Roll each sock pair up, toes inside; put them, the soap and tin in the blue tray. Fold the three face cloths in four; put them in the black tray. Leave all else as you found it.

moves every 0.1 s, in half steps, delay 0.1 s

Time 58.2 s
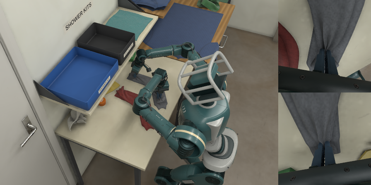C549 R495865607480597509459500409004e581810611 L534865558500600500598500518004e505800489

hold
R500500500500500500540 L500500500500500500540
R500500500500500500540 L500500500500500500540
R500500500500500500540 L500500500500500500540
R500500500500500500533 L500500500500500500538
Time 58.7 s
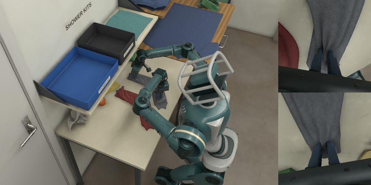C549 R495865607480597509459500409019e581810611 L534865557500600500598501518018e505800489

hold
hold
hold
hold
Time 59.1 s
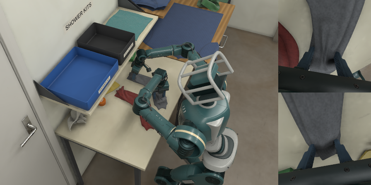C549 R495865607480597509459500409048e581810611 L534865557500600500598501518052e505800489

hold
hold
R505484496502500504500e513488505 L500480500
R512468492504502509500e522482510 L497458495
R522456485504510509500 L486444474502496499500
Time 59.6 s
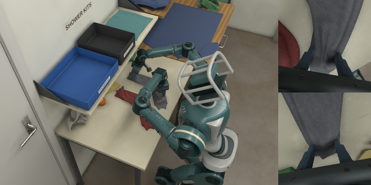C549 R495863607478597510458500409048e581809611 L534862558500600500598500518052e505800489

R528458480503518505500 L475442450501492497500
R530466475500524500500 L464454427499488498500
R534474473496526495500 L458468416498486501500
R533480471495528494500 L456478410498486501500
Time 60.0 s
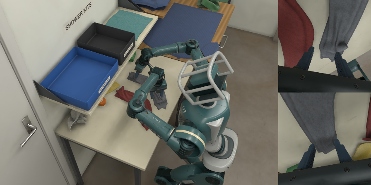C549 R501855602476596515446500416048e587806613 L528851546500600501597500524052e497793480

R533482471495530494500 L455478408499486498500e455480408
R533482471494530492500 L454478407499486498500e462480405
R533482471494530492500 L455480408498484501500
R530484466495532494500 L456482410498484501500
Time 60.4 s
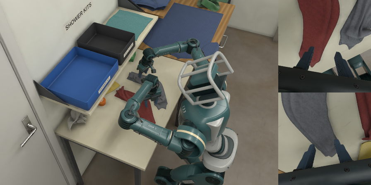C549 R508851596484598515429499430048e588804613 L518846526500600501594500534052e488789460

R527486459495534494500 L457484412497484499500
R522490452494536496500 L458488418499484498500
R516492449494536496500 L462490427500486500500
R512496446494538496500 L464492433498486501500
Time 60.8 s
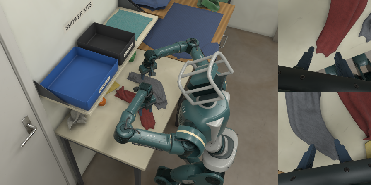C549 R514848587490599514413499450048e586803613 L509843508500600501589499545052e484788440

R510496445493538499500 L467494438497486499500e503498430
R509498443493538499500 L467498443497486499500e505500434
R508498441493538499500 L470498445500486500500e508502437
R505500440495538498500 L470498445500486500500
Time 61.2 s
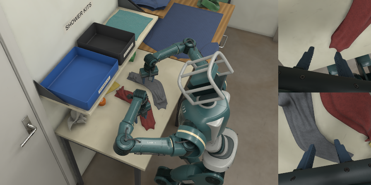C549 R516847575495599511403498476048e581802611 L502842495500600500584500554052e484789424

R505500440496538500500 L470496445500486500500
R506498442494538501500 L470498445498486501500
R506498442494538501500 L470498445498486501500
R505498440493538499500e467488482 L468498446500488500500
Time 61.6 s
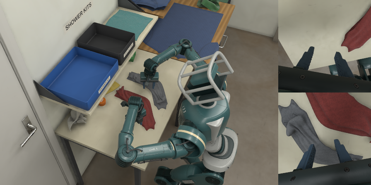C549 R517847562498600508400497504048e574801608 L496842483500600501578500562052e486790410

R505500440493538499500e470488483 L468496446500488500500
R506498442494538501500e469494481 L470496445498486501500
R506500442496538500500 L471498447498486501500
R503500441496538500500 L472498449500488500500
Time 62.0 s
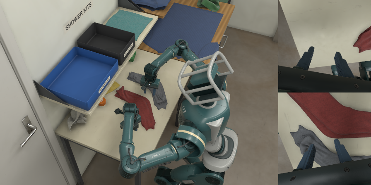C549 R518847551499600505404498528048e568799605 L491841473500600501573500569052e491793398

R501502440496538500500 L473500451500488500500
R501504440496538500500 L474498455500488500500
R501508440496538502500 L478498457499490498500
R499512441499540503500 L481498465500492500500
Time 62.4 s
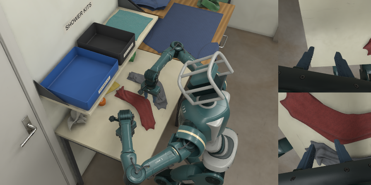C549 R518847537500600502418499557048e560799599 L484841462500600501565499576052e496796389

R496516440501540502500 L484500470498492501500
R494518441503538501500 L486500475498494501500
R494520441504538503500 L489500476500496500500e515496484
R494520441504538503500 L490500478500496500500e513500485
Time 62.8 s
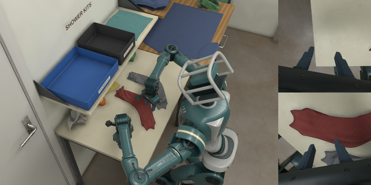C549 R517851524499600503437497578048e551798591 L481841455500600500562500579052e500798384

R494520439504538503500 L491500480500494500500e511504486
R492520440504538503500 L491502480500494500500
R494518443504536503500 L490500478500496500500
R496516453504530503500 L492500482500496500500
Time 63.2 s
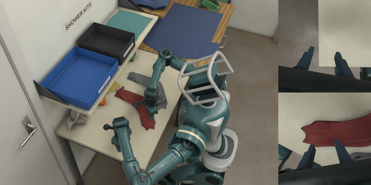C549 R516855511498600507461493592048e542798580 L479841451500600501559499581052e502798381

R496512467503522501500 L494500487
R498506481501512502500
hold
R500500500500500500500
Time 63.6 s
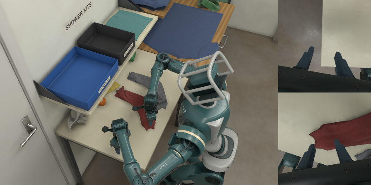C549 R515857505498600509474491596048e538799572 L478841448500600501557499582052e504799379

hold
hold
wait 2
R500502500e500492500 Le500490500
Re500488500 L500502500e501482497
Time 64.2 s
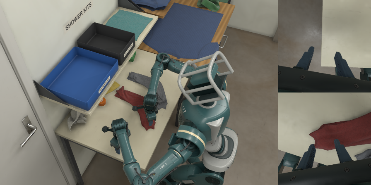C549 R515857505498600509474491596048e538799572 L478841449500600500557499582052e504799379

Re498486501 Le501478497
Re498486501 Le501476497
Re497482499 Le503472496
Re497482499 Le501472497
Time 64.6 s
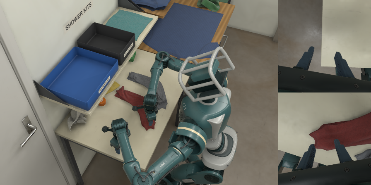C549 R515857505498600509474491596048e537796572 L478841449500600500557500582052e504794379

Re497480499 Le500472500
R500500500e499482498 Le501470497
Re499484498 L500500500e500472500
R502498499e500486500 Le500476500
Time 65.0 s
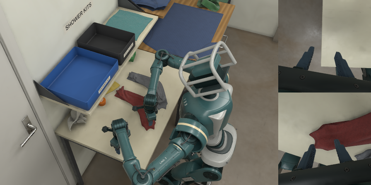C549 R515857505498600509474491596048e537791572 L478841449500600500557500582052e504788378

Re500486500 L500498500e500480500
R500498500e500490500 Le500486500
hold
hold
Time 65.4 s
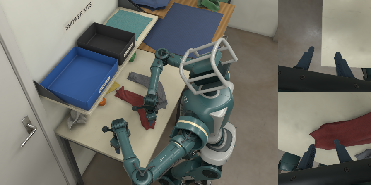C549 R515857505498600509474491596048e536789571 L478841449500600500557499582052e504784378

R500500500
hold
hold
R499506498
R500516496497500499500
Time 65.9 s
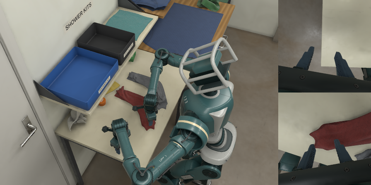C549 R515857505498600509474491596048e536789571 L478841449500600500557499582052e504784378

R500528491
R500532491497500499500
R500528491498500501500
R499520494498500501500
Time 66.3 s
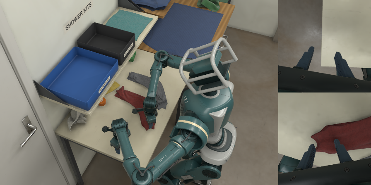C549 R515863504499600507474493596048e536792570 L478841449500600500557499582052e504784378

R500512496
hold
R500500500
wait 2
R500502500
R500504500
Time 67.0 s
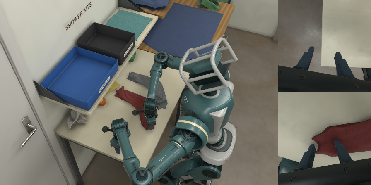C549 R515865503498600507474493596048e536794570 L478841449500600500557499582052e504784378

R500506500
R500504500
R500504500
R500504500
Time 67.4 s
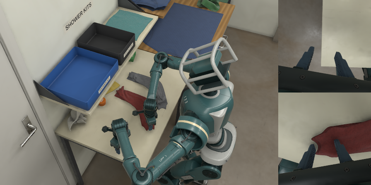C549 R515866503498600507474493596048e536794570 L478841449500600500557499582052e504784378

R500506500
hold
R500502500
hold
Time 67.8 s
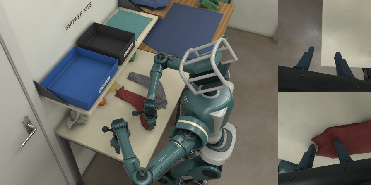C549 R515867503498600507474493596048e536795570 L478841449500600500557499582052e504784378

hold
R500502500500500500496
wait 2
R500500500500500500496
hold
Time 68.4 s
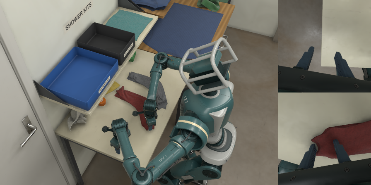C549 R515867503498600507474493596040e536795570 L478841449500600500557500582052e504784378

R500502500498500501496
hold
R500504500499500498496
hold
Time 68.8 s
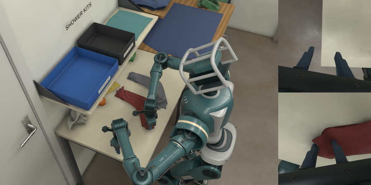C549 R515867503498600506474493596036e536795570 L478841449500600500557500582052e504784378

R500504500500500500496
hold
R500504500500500500496
hold
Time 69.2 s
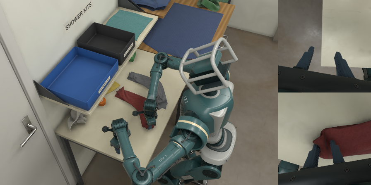C549 R515867503498600507474493596025e536795570 L478841449500600500557500582052e504784378

R502504499499500498496
hold
R500506500498500501496
hold
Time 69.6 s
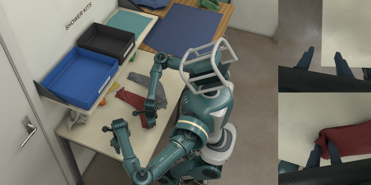C549 R515867503498600507474493596017e536795570 L478841449500600500557499582052e504784378

R502504499499500498496
R501504497499500498500
R499506498500500500497
hold
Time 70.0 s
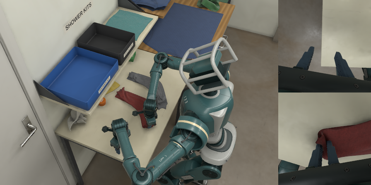C549 R515867503498600507474493596013e536795570 L478841449500600500557499582052e504784378

R500504500499500498497
hold
R502504499500500500497
hold
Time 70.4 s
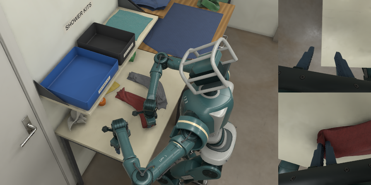C549 R515867503498600507474493596005e536795570 L478841449500600500557500582052e504784378

hold
R500506500
hold
R500504500499500498506
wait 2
